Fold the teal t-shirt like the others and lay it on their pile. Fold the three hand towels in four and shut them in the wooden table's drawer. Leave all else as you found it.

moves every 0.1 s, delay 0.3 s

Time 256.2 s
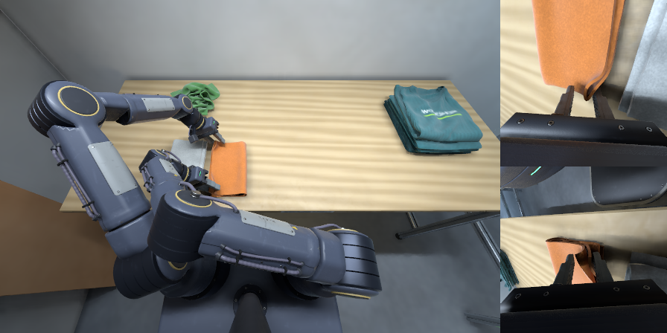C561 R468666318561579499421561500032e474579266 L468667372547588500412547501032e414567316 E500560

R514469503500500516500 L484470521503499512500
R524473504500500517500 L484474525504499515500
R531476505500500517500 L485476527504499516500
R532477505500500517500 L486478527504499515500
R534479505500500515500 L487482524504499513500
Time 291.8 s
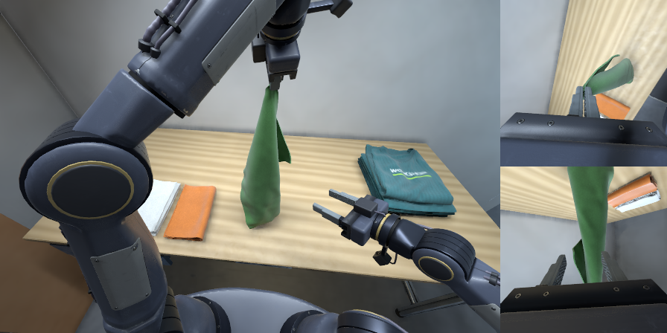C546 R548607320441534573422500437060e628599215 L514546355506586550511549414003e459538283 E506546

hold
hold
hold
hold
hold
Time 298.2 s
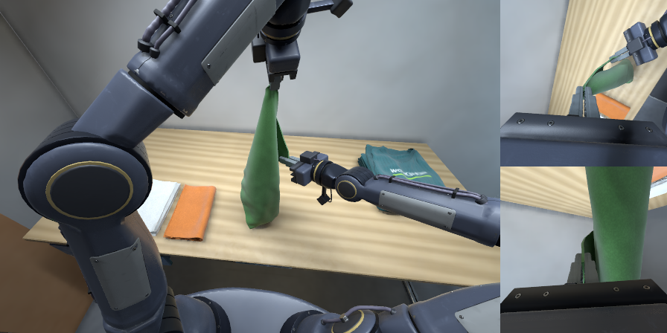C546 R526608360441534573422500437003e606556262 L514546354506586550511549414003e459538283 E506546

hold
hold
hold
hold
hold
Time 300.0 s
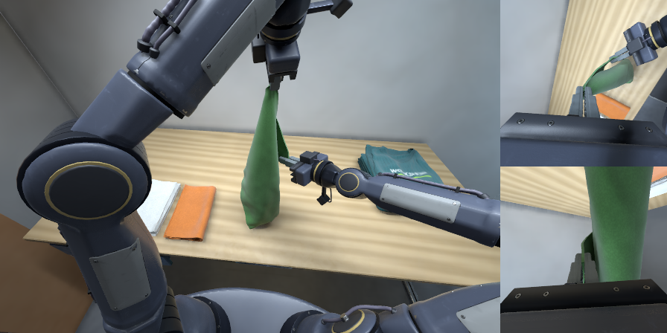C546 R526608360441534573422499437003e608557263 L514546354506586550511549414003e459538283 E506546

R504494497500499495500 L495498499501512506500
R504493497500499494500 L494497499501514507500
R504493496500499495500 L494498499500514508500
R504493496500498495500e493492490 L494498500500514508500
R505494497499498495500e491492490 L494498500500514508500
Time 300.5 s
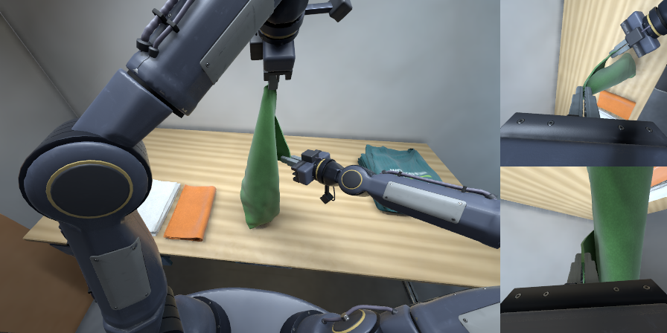C546 R528606360442537572423503436003e607556260 L513546355506587550497550413003e459538283 E506546

R504493497499498495500e492492491 L493497499500514508500
R505493496500499494500e493493491 L494498499500514508500
R505493496500499494500e493493491 L494498499501514508500
R505493497500499495500e493494492 L494498499501514508500
R505493497500498495500 L494498499500514508500
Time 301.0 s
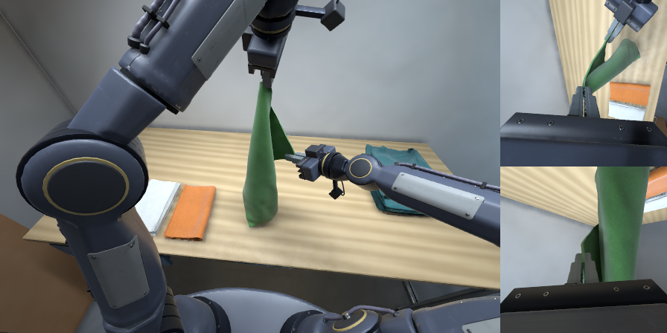C546 R530603359443543570425508434003e603551255 L510545355506587548471548417003e458538284 E506546

R504493497500498495500 L494498499500513508500
R505493497499499494500 L494498500500513508500
R505493496499499494500 L494497500500514507500
R504493496500498495500 L494498499501514507500
R505492497500498495500 L494499499501514508500
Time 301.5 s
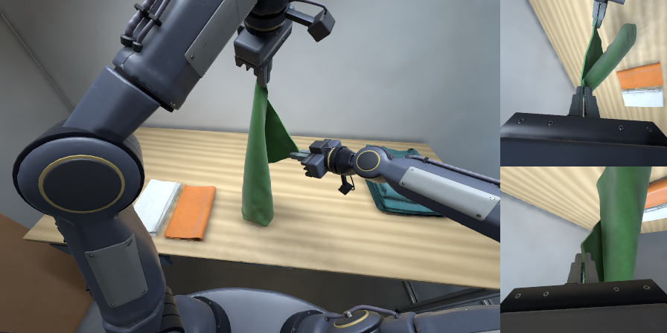C546 R534600357446549569428516432003e599548250 L508545355505588547441541430003e457538285 E506546

R505492497500499494500 L494499499500514508500
R504492497500499494500 L493499499500514508500
R504491497499499494500 L493499499500514507500
R503491497499498494500 L493499499500514507500
R504491498500498494500 L493500499500515507500
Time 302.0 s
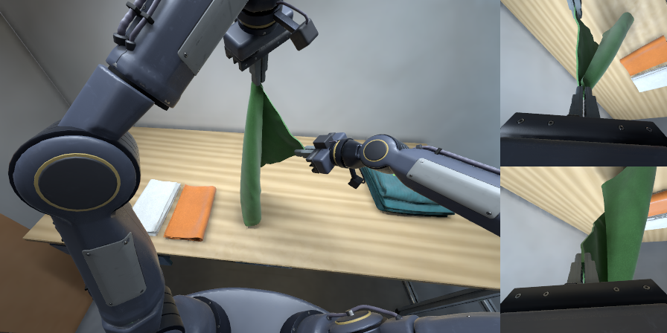C546 R536596356449555567432522430003e595545246 L505544356505588547422533447003e455538286 E506546

R504491497500498494500 L494500500501514507500
R504490497499499494500 L494500500501514507500
R504490497499499494500 L493500499500515508500
R504491498500498494500 L492500499500515507500
R504491497500498494500 L493500499500514507500
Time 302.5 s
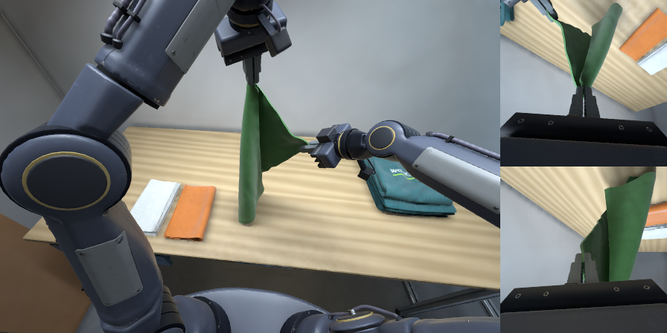C546 R539592355455561565437529428003e591543244 L502544356505589546406520472003e453538286 E506546

R504491497500498494500 L494500499500514507500
R505491497500499494500 L494500499501514507500
R505491497499499494500 L493500499501514508500
R504490497499498494500 L493500499500514508500
R503490497500498494500 L493499500500514507500
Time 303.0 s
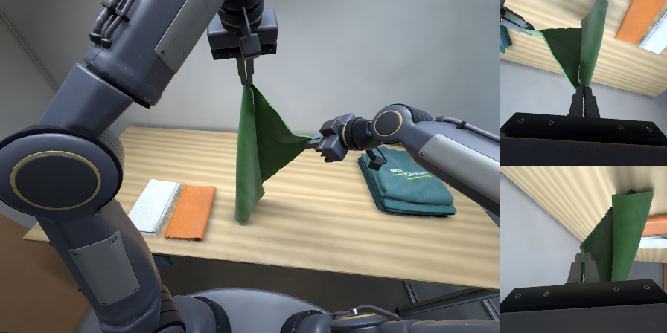C546 R541588354459566563442534426003e587541242 L499545356505589545400508496003e451538286 E506546

R504490497500499494500 L493500500500514507500
R504491497500499494500 L493500499501514507500
R502490498500498494500 L493501499501514507500
R501490498499498493500 L493501499502514508500
R500489497499498493500 L493502499502514508500
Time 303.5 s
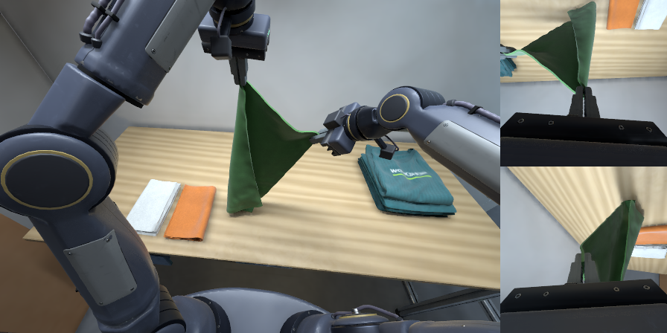C546 R544582353466572561448540424003e584540242 L495545357505590544403493525003e448538286 E506546

R500489497500498493500 L492501499502514507500
R501489498500498493500 L493501500503514507500
R500489498499498493500 L493502499503514507500
R500489497499498494500 L492502499503514508500
R500489497500498494500 L492502499502514508500
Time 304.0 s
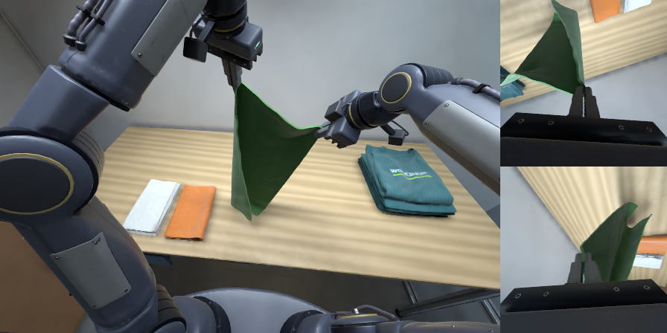C546 R545577353473576559456544422003e576537241 L492546357504589545415479549003e445538284 E506546

R501489498500499493500 L494502499502513507500
R500488498500499493500 L493502500502514507500
R499488498499498493500 L493502500503514508500
R500488498499498493500 L493501499503514508500
R500489498499498493500 L493502499503514508500
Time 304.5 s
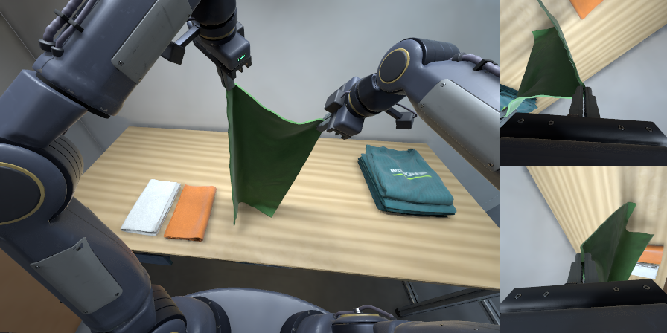C546 R546571352481580557464548420003e568535242 L488548357504587549434466567003e440538281 E506546

R500489498500498494500 L493502499502514507500
R500488498500498494500 L493502499502514507500
R500487497500498493500 L494502499502514508500
R499486498500498492500 L494502499502514508500
R498485498499498492500 L494502500501513508500
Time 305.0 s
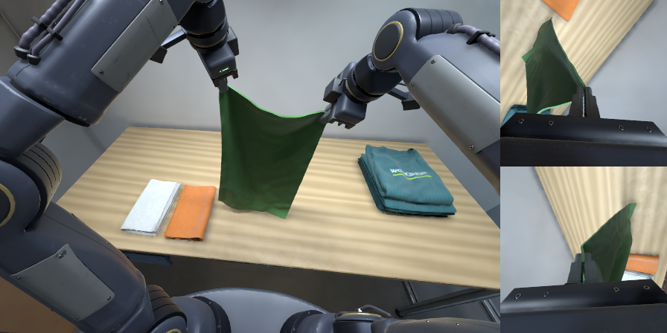C546 R546566352488583555472550418003e561534243 L485549358505586551457455578003e435537278 E506546

R497484498499498492500 L493503499501513508500
R498484499499498492500 L494503499501513508500
R498484498499498492500 L494502499501514508500
R498486498500498493500 L495502499501512508500
R498490498500499495500 L496502499501508506500
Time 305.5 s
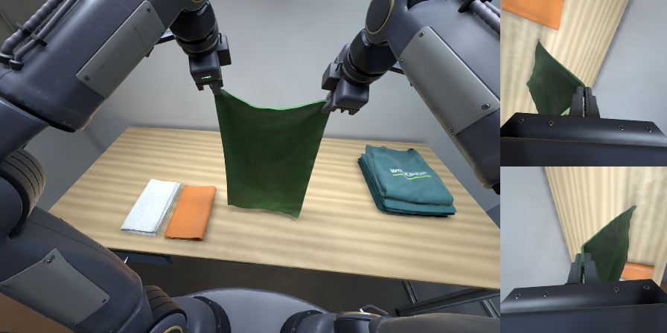C546 R545558351498584554483553417003e555533246 L481551358506585553488448585003e432537275 E506546

R499494498 L498500499500504503500
L499499499500502501500
hold
hold
R500499499
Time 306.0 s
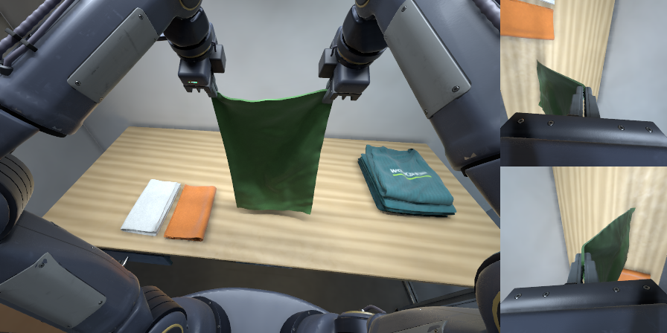C546 R544552351506585553491553416003e549533249 L479552358505585553509447584003e431538274 E506546

hold
hold
hold
hold
hold
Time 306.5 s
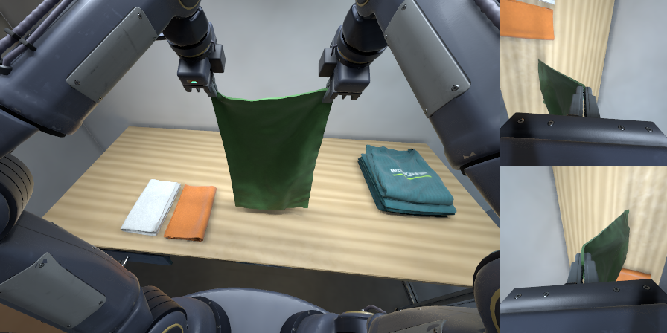C546 R544552351506585553490553416003e549533249 L479552358506585553509447584003e431538274 E506546

hold
hold
hold
hold
hold
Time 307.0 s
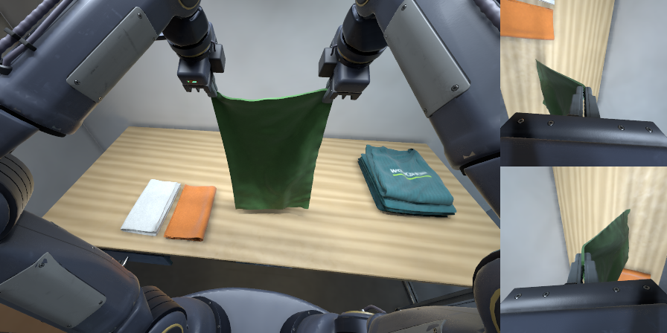C546 R544552351506585553490553416003e549533249 L479552358506585553509447584003e431538274 E506546

hold
hold
hold
hold
hold
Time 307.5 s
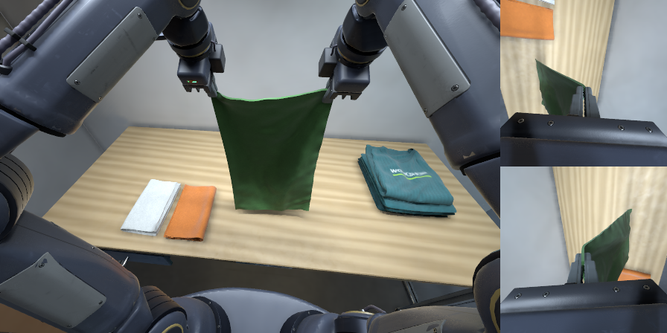C546 R544552351506585553490553416003e549533249 L479552358506585553509447584003e431538274 E506546

hold
hold
hold
hold
hold
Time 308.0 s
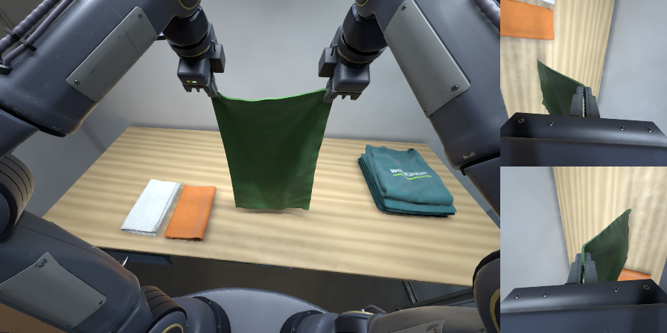C546 R544552351506585553490553416003e549533249 L479552358506585553509447584003e431538274 E506546

hold
hold
hold
hold
hold
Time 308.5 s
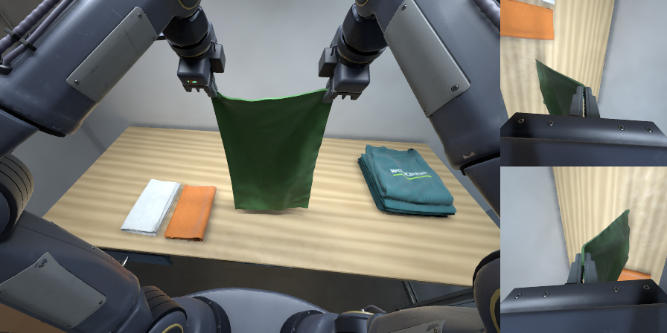C546 R544552351506585553490553416003e549533249 L479552358506585553509447584003e431538274 E506546

hold
hold
hold
hold
hold
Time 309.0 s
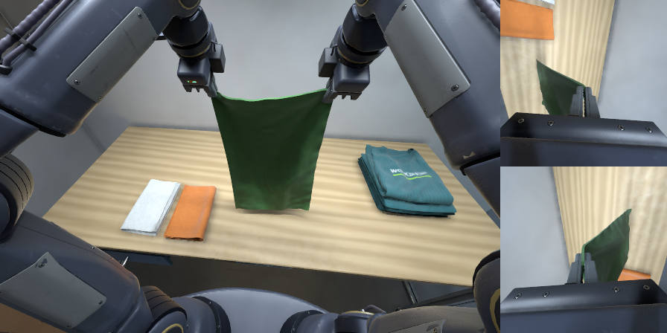C546 R544552351506585553490553416003e549533249 L479552358506585553509447584003e431538274 E506546

hold
hold
hold
hold
hold
hold
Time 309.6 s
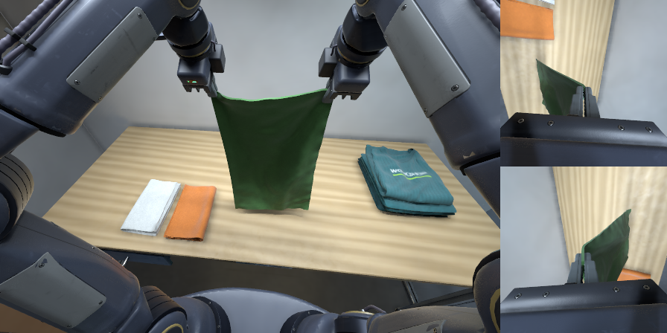C546 R544552351506585553490553416003e549533249 L479552358506585553509447584003e431538274 E506546

R501501503501499499500 L500499503
R502502508 L500499507501500500500
R502504514502500500500e491501509 L501499514502500500500
R502505517503500500500 L501499518503500500500
R502506519503500500500 L501499519503500500500
R502506520503500500500 L501499520504500499500
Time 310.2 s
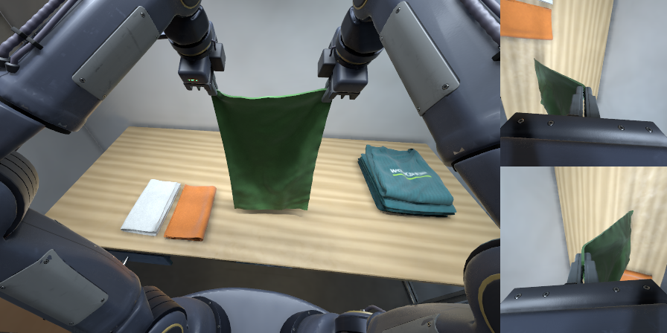C546 R544553354506584554491554416003e549533250 L479552361506584553509446584003e431538275 E506546

R503506520504500499500 L501499521504500499500
R502505519504500499500 L501501519504500500500
R502507516504500500500 L502503516504500500500
R502509513504500500500 L502506512503500500500
R501512506501500500500 L501510506500501500500
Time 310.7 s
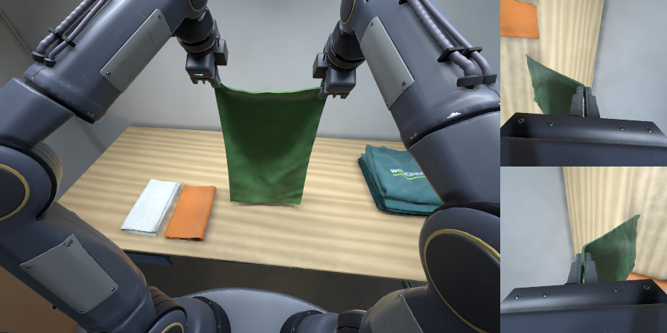C546 R546557365507581558492558419003e545534256 L480552372506581558508442581003e434539281 E506546

R500514499497500500500 L500513499497501500500
R500516492495500500500 L499516493496500500500
R500518488495500500500 L499517488496500501500
R499517484495500501500e500499493 L499517484495500501500
R498516483495500501500 L499517482494500501500
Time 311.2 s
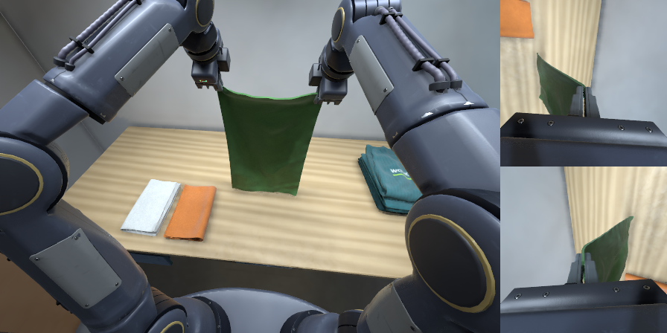C546 R546563369507581558491558419003e544535259 L480557376507581558509442581003e435539283 E506546

R498516482495499500500 L498516482494500501500
R499516482495500500500 L498516482495500500500
R499515482495500501500 L499515483495500500500
R499515482494500501500 L499515482495500501500
R499516482494500500500 L499516482494500501500
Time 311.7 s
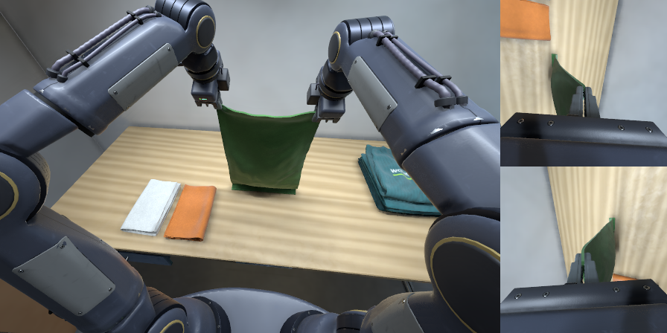C546 R545573361506586551491551414003e545534255 L479567369505586550510450586003e432539279 E506546

R498516482495500500500 L498515482495500501500
R499515482495500500500 L498515482495500500500
R499515482494500501500 L499515482494500500500
R498516482494500501500 L499516482494500501500
R498516482495500501500e502500494 L498516482494500501500
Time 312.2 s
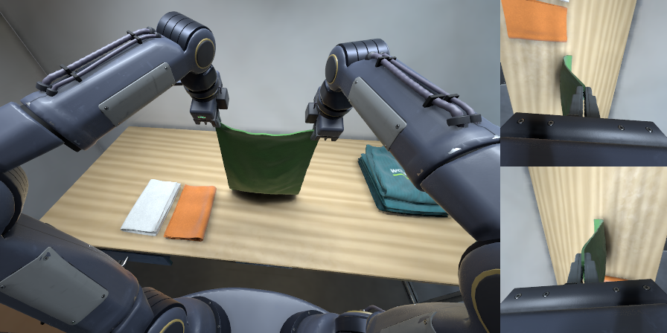C546 R544581353505590543490543410003e548533250 L478575361504590543510457590003e429538274 E506546

R499515482495500500500 L498515482495500501500
R499516481494500500500 L498515482495500500500
R499516482494500500500 L499516482494500500500
R499515482495500501500 L499515483494500501500
R499515482495500501500 L499515483495500501500
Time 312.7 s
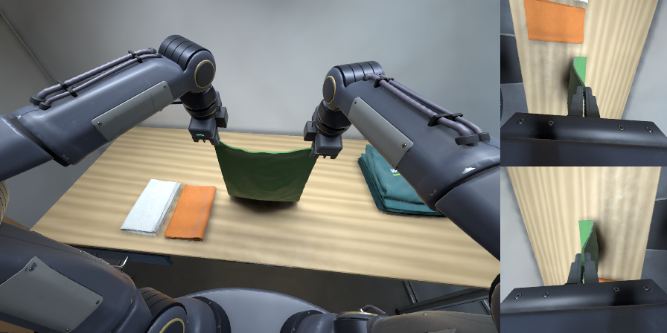C546 R543590344504594533490533406003e550533247 L477584351503594533510467594003e427538271 E506546

R499515482496500501500 L498515482496500500500
R498515482496500500500 L498516482496500500500
R498515482496500500500 L499515482496500500500
R499515483496500500500 L499515483496500501500
R499515483496500501500e503500496 L498515483496500501500
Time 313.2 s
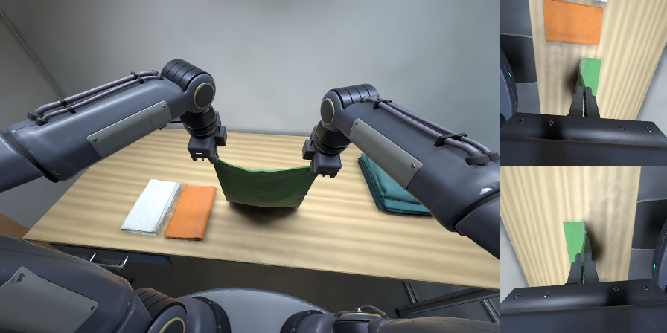C546 R543599335503597525490525404003e554533244 L476593342503597524510475596003e426538267 E506546

R499516483496500501500e503500496 L498515482496500500500
R498516482496500500500 L498515482496500500500
R498515482496500500500 L499515482496500501500
R499515482496500500500 L499515482496500501500
R499515482496500501500 L499515482496500500500
